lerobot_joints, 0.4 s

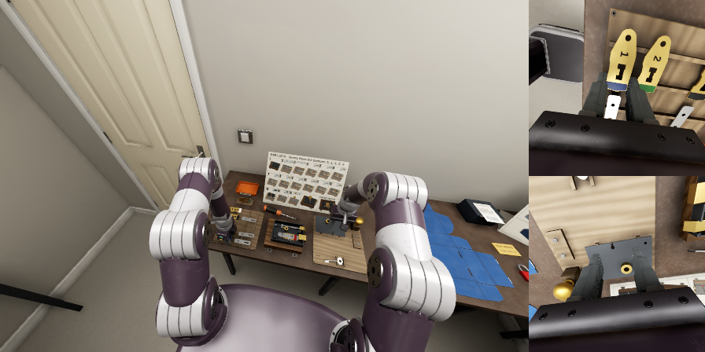R joints 3 38 27 82 0 32 -5, 496 -212 1021, 1 0 -100, -2 100 0, 42. L joints 15 35 41 97 0 6 -104, 370 272 936, 0 0 -100, 100 1 0, 29. Torso joints 870. Base. Camera 24 18 1749, 69 15 -70, 22 -98 0
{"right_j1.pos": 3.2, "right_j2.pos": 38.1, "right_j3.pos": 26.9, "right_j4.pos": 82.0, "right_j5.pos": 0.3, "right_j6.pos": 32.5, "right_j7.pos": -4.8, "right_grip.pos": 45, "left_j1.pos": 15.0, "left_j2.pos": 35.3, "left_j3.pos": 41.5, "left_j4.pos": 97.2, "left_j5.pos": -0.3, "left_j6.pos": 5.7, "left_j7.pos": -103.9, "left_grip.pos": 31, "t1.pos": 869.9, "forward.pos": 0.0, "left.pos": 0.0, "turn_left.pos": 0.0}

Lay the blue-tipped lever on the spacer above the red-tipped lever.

{"right_j1.pos": 3.2, "right_j2.pos": 38.2, "right_j3.pos": 26.9, "right_j4.pos": 81.9, "right_j5.pos": 0.3, "right_j6.pos": 32.5, "right_j7.pos": -4.8, "right_grip.pos": 45, "left_j1.pos": 4.8, "left_j2.pos": 27.2, "left_j3.pos": 38.7, "left_j4.pos": 102.3, "left_j5.pos": -0.5, "left_j6.pos": 11.5, "left_j7.pos": -93.6, "left_grip.pos": 21, "t1.pos": 869.9, "forward.pos": 0.0, "left.pos": 0.0, "turn_left.pos": 0.0}
